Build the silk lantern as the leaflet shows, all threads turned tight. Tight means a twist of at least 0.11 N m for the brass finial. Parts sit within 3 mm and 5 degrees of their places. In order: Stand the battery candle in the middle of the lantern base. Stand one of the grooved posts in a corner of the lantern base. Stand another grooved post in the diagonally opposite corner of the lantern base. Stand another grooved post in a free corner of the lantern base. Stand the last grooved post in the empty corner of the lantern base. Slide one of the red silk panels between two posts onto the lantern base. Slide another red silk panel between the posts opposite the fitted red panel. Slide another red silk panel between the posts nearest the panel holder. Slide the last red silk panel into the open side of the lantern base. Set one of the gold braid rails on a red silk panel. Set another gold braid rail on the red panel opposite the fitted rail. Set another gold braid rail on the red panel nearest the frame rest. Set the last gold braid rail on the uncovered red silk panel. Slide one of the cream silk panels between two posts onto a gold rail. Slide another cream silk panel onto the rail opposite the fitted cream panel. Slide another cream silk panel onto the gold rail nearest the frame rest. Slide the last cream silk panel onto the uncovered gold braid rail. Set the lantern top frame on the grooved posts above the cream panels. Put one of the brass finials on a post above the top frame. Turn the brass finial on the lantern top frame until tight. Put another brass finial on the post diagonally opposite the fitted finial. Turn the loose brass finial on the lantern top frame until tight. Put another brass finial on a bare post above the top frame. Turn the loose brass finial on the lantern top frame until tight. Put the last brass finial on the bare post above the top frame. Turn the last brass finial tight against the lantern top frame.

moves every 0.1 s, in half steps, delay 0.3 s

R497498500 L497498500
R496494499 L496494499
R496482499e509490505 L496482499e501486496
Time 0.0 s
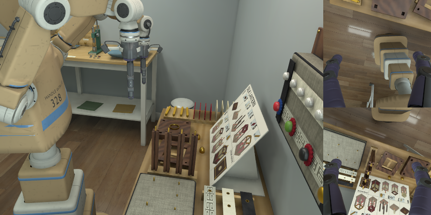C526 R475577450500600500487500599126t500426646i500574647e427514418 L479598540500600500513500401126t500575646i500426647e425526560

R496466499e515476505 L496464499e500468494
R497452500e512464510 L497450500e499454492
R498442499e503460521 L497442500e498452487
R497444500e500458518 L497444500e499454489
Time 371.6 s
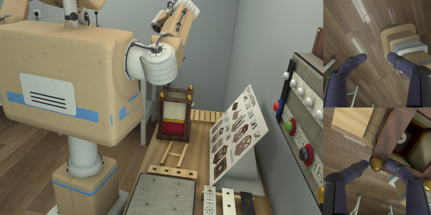C526 R506609544500600500544500410030t500476646i500523647e517522490 L406595554499600500584500446037t500527646i500474646e357508536

R501496496500382500500e496508505
R501498496500384500500
R501498496500384500500t500504501i500494500
R500498494500384500500
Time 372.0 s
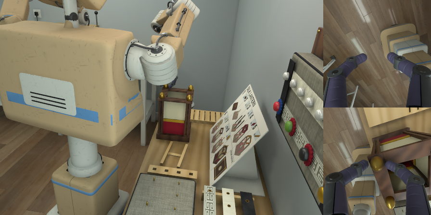C526 R506610544500600500596500473030t500476646i500523647e517522491 L406595554499600500584500446037t500527646i500474646e357508536

R501496496500392500500t500505500i500494500
R501496496499430502500t500506500i500499500
Rt500501499i500498499
R500498497502496501500t500506498i500489496
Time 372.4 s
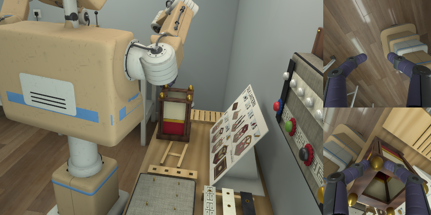C526 R506610544501600500585500553023t500479647i500519647e514519490 L406595554499600500584500446037t500527646i500474646e357508536

Rt500512495i500479491
Rt500517493i500474488
R500496497500508500500i500475489
R500496497500546500500
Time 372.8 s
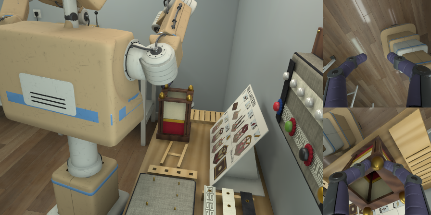C526 R506610544500600500572500570020t500481646i500518647e514518489 L406595554499600500584500446037t500527646i500474646e357508536

R500496497500588500500
R498496496500610500500
R498496496500618500500
R498496496500618500500
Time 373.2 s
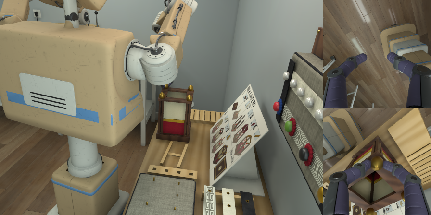C526 R506610544500600500585500553018t500482646i500517646e515520490 L406595554499600500584501446037t500527646i500474646e357508536

R500496497500616500500
R500496497500616500500
R500496497500616500500
R500496497500616500500e498518509
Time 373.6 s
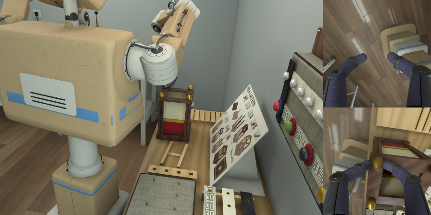C526 R506610544500600500597500474018t500482646i500517646e518524491 L406595554499600500584501446037t500527646i500474646e357508536

R500496497498616499500e493508505
R500496497500616497500e492504503
R500496497501616498500e496502502
R500496497500616500500e494500500
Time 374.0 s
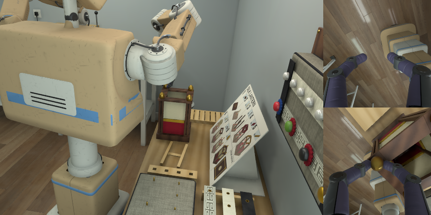C526 R506610544499600500546500411018t500482646i500517646e519527492 L406595554499600500584500446037t500527646i500474646e357508536

R500496497500618500500
R500496497500618500500e495504503
R501496496500618500500e496500502
R501496496500618500500e494498500
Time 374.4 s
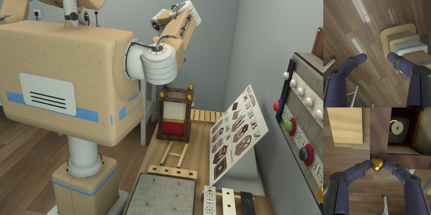C526 R506610544500600500465500406018t500482646i500517647e518527492 L406595554499600500584501446037t500527646i500474646e357508536

R501496496500618500500e493500502
R501496496500618500500
R501496496500614500500e495504503
R501496496500618500500e493500502
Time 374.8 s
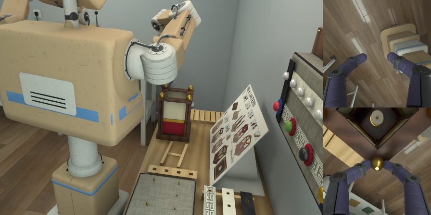C526 R506610544500600500407500464018t500482646i500517646e519527492 L406595554499600500584500446037t500527646i500474646e357508536

R500496494500618500500e492500503
R500496494500618500500e495502503
R501496496500618500500e492500503
R500496494500616500500
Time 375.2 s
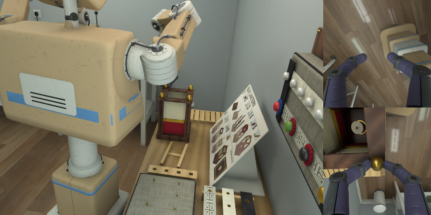C526 R506610544500600500410500543018t500482646i500517646e519527492 L406595554499600500584500446037t500527646i500474646e357508536

R500496494501616498500t500512495i500481492e493506505
R500496494500616500500t500504499i500494498e492500503
R500496494500608500500t500499500i500501500
R500496494500572500500t500497500i500503500
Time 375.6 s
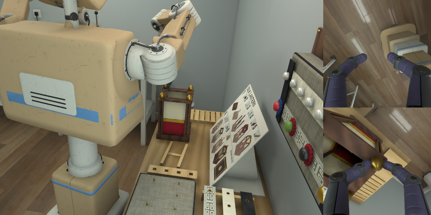C526 R506610544500600500472500596018t500482646i500517646e519527492 L406595554499600500584500446037t500527646i500474646e357508536

R501496496500520500500t500495500i500504500
R501496496500456500500e490490499
R501498496500406500500t500498500i500503500
R500498494500382500500
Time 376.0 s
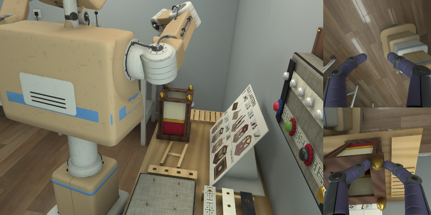C526 R506610544500600500533500594023t500480646i500519647e519528492 L406595554499600500584500446037t500527646i500474646e357508536

R500498494500378500500
R501498496502380501500
R501498496500380500500e493494499
R501496496500378500500e495502503
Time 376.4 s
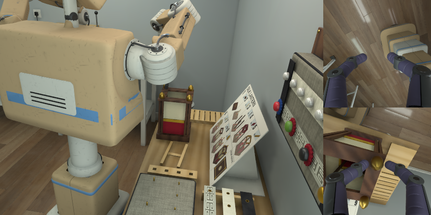C526 R506609544501600500470500595029t500477646i500522647e517524491 L406595554499600500584500446037t500527646i500474646e357508536

R500496497499380502500
R501498496499378502500e495504503
R501498496500378500500e497508503
R501498496500378500500
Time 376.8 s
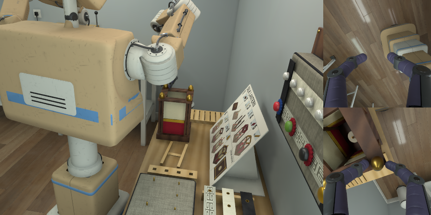C526 R506609544500600500408500539029t500477646i500523647e517522491 L406595554499600500584500446037t500527646i500474646e357507536

R500496497500378500500e495506503
R500496494500380500500
R501498496502378501500e500506503
R501498496502380501500e500506503
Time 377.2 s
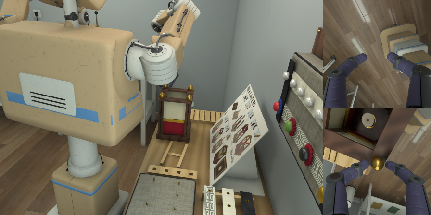C526 R506609544500600500410500455029t500477646i500523647e516522491 L406595554499600500584500446037t500527646i500474646e357508536

R501498496500380500500e496508505
R501498496500378500500e493506505
R500498497500376500500e493506505
R501498496500378500500e495504503
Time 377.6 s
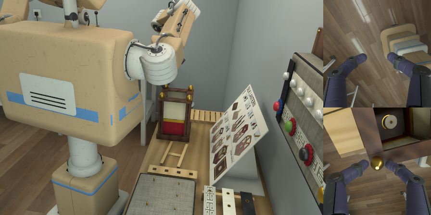C526 R506609544500600500475500403029t500477646i500523647e517522491 L406595554499600500584500446037t500527646i500474646e357508536

R501498496500378500500t500505500i500494500e495504503
R501496496500378500500e496504502
R500496497502388501500t500505500e497504503
R501498496502426501500i500494500
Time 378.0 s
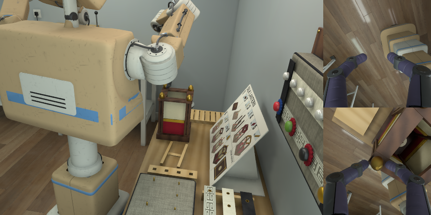C526 R506609544500600499559499419029t500477646i500523647e517522491 L406595554499600500584500446037t500527646i500474646e357508536

R501498496500470500500t500506498i500490497
Rt500512495i500482492
Rt500517493i500476488
R500498494500508500500t500519491i500472486
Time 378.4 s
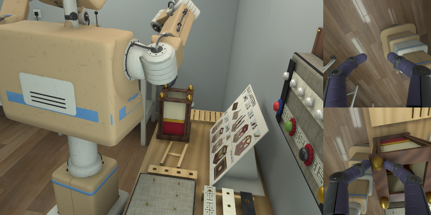C526 R506609544500600500596500471021t500481646i500518648e517522491 L406595554499600500584500446037t500527646i500474646e357507536

R500498494500542500500t500523489i500467482
R501498496500580500500t500523489i500466481
R501498496500600500500t500524489i500465481
R501498496501604498500
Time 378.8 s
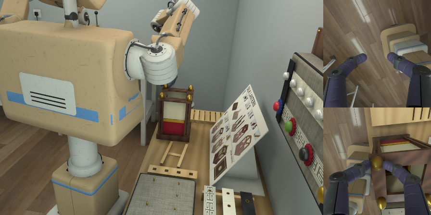C526 R506609544500600500594500467017t500482645i500517646e517523491 L406595554499600500584500446037t500527646i500474646e357507536

R501498496501602498500
R501498496500602500500e496512505
R501498496500606500500e495506503
R500498494500606500500e493500502
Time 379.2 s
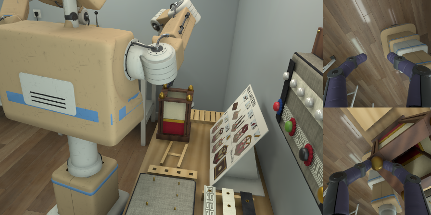C526 R506609544500600500551500414017t500483645i500517646e518526492 L406595554499600500584500446037t500527646i500474646e357507536

R498498496500604500500e493500502
R498498496500604500500
R500498497500604500500e495506503
R501498496500600500500e495502503
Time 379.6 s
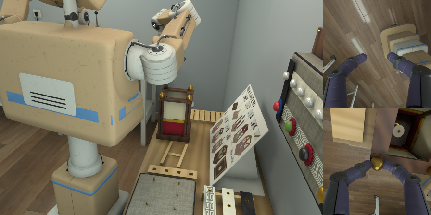C526 R506609544500600500479500402017t500483645i500517646e518526492 L406595554499600500584500446037t500527646i500474646e357508536

R500498494500592500500
R498498496500580500500e495504503
R500498497500566500500
R501498496500554500500
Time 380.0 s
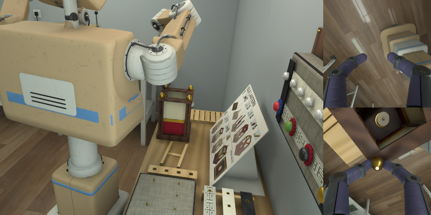C526 R506609544500600500420500440017t500483645i500517646e519527492 L406595554499600500584500446037t500527646i500474646e357507536

R500498494500546500500e496502502
R500498494500542500500
R501498496500536500500
R501498496500534500500e496504502
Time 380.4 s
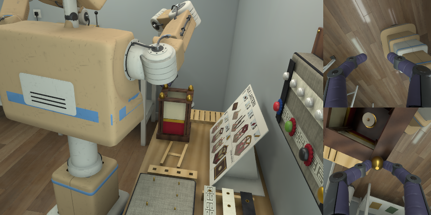C526 R506609544500600500402500482017t500483645i500517646e519527492 L406595554499600500584500446037t500527646i500474646e357508536

R501498496500532500500
R500498494500530500500e494496500
R501498496502528501500
R501498496502524501500
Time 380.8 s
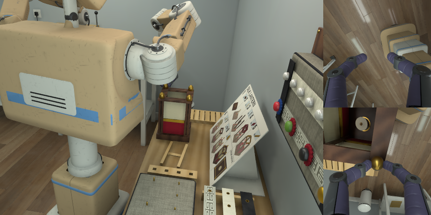C526 R506609544500600500400500508017t500483645i500517646e519527492 L406595554499600500584500446037t500527646i500474646e357508536

R501498496500524500500
R500498497500524500500
R500498497500524500500
R501498496500524500500e492496501
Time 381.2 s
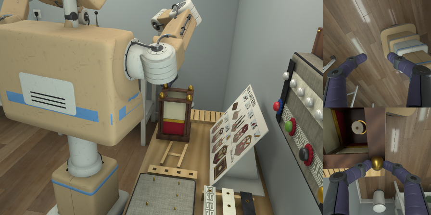C526 R506609544500600500404500527017t500483645i500517646e519527492 L406595554499600500584500446037t500527646i500474646e357507536

R500498494500524500500
R500498494500526500500
R501498496500526500500
R501498496500524500500
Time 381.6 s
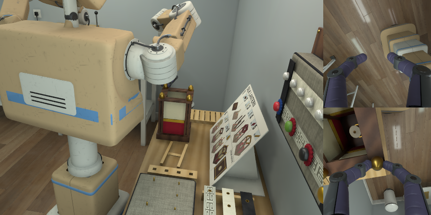C526 R506609544500600500410500543017t500483645i500517646e518526492 L406595554499600500584500446037t500527646i500474646e357508536

R501498496502524501500
R501498496502524501500e496498502
R501498496500524500500
R500498494500524500500
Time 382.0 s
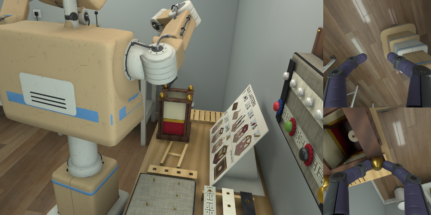C526 R506609544500600500419500558017t500483645i500517646e519527492 L406595554499600500584500446037t500527646i500474646e357508536

R500498497500526500500
R501498496500524500500
R501498496500518500500
R501498496502512501500
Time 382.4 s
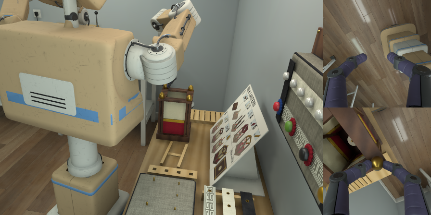C526 R506609544500600500430500571016t500483645i500517646e519527492 L406595554499600500584500446037t500527646i500474646e357508536

R501500496500510500500e494498500
R501500496500510500500
R501500496500510500500
R501500496500510500500
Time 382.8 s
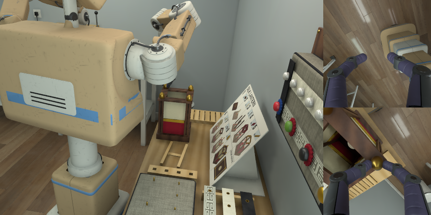C526 R506609544500600500438500579016t500484645i500516646e519527492 L406595554499600500584500446037t500527646i500474646e357508536

R501500496500508500500
R501500496500508500500
R501500496500510500500
R501500496500510500500
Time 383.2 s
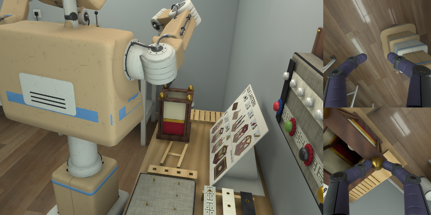C526 R506609544500600500443500582016t500484645i500516646e519527492 L406595554499600500584500446037t500527646i500474646e357508536

R501500496500510500500
R501500496500510500500
R501500496500508500500
R501500496500508500500
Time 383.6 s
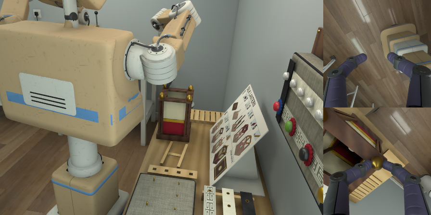C526 R506609544500600500448500585016t500484645i500516646e519527492 L406595554499600500584500446037t500527646i500474646e357508536

R500500494500510500500
R500500494500510500500
R501500496500510500500
R501498496500498500500
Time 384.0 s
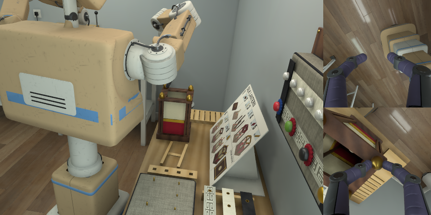C526 R506609544500600500453500588015t500484645i500516646e519527492 L406595554499600500584500446037t500527646i500474646e357508536

hold
hold
hold
hold
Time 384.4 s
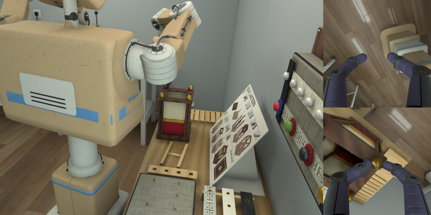C526 R506609544500600500454500589015t500484645i500516646e519527492 L406595554499600500584500446037t500527646i500474646e357508536

Rt500516493i500474487
Rt500505498i500492497
Rt500499500i500501500
Rt500497500i500503500
Rt500495500i500506500
Rt500490500i500509500
Rt500492501i500508500
Rt500496500i500505500
R500490494i500501500
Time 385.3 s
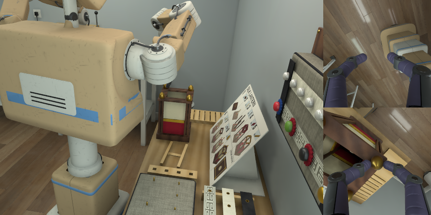C526 R506609544500600500454500589025t500479645i500520647e519527492 L406595554499600500584500446037t500527646i500474646e357508536

R500466494e487476494
R498438493t500493500i500507500e479454487
R492420485t500483501i500517500e479444482
R479416469i500516500e485438471
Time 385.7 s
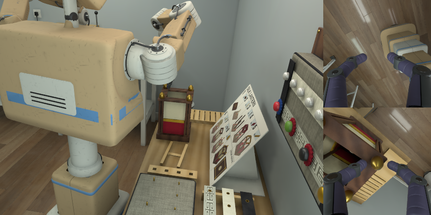C526 R506608544500600500454500589036t500473646i500526647e518525491 L406595554499600500584500446037t500527646i500474646e357508536

R459422444t500490500e497432461
R443426422e505430451
R438436415e503436450
R443450422e501454459
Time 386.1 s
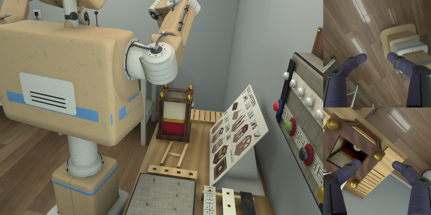C526 R503593541500600500454500589065t500458647i500540647e517512485 L406595554499600500584500446037t500527646i500474646e357508536

R454462440e498470472
R468472457
R484486476
hold
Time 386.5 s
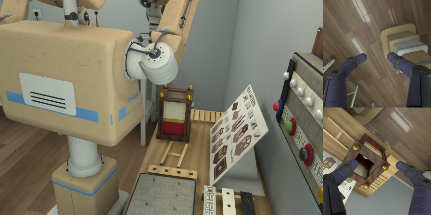C526 R490580525500600501454499589069t500457646i500543647e518501475 L406595553499600500584500446037t500527646i500474646e357508536

hold
hold
hold
hold
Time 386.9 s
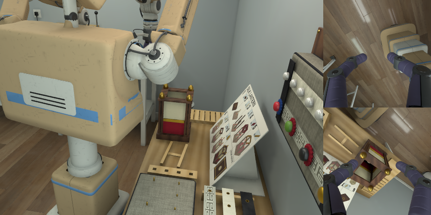C526 R487578521500600500454500589069t500457646i500543647e518499474 L406595554499600500584500446037t500527646i500474646e357508536

hold
hold
hold
hold
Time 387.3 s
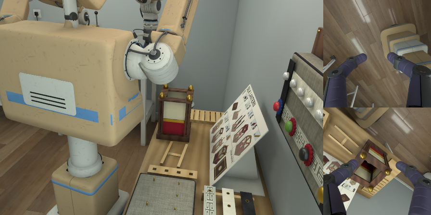C526 R487578521500600500454500589069t500457646i500543647e518500474 L406595554499600500584500446037t500527646i500474646e357508536

hold
hold
hold
hold
